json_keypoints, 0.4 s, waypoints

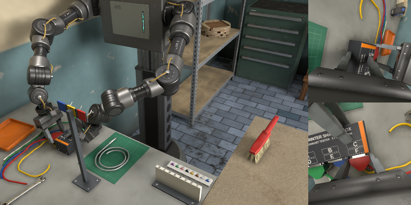R 648 -90 50, 2 24 -97, 100 -8 0, 58. L 640 -4 54, 23 -65 -72, -7 -75 66, 50. Base. Camera 1272 729 839, -74 -39 -56, -45 89 -2
{"right": {"points": [645.7, -118.9, 166.9, 609.5, -87.0, 50.3, 687.1, -92.9, 50.6]}, "left": {"points": [612.9, 74.1, 140.9, 637.6, -30.4, 76.9, 642.3, 22.0, 31.2]}, "base": [0.0, 0.0, 0.000]}

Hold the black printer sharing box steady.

{"right": {"points": [648.4, -128.2, 184.2, 610.2, -96.2, 67.7, 691.8, -102.4, 68.0]}, "left": {"points": [615.1, 69.3, 139.6, 637.8, -37.6, 74.4, 642.8, 28.9, 22.2]}, "base": [0.1, 0.0, 0.001]}
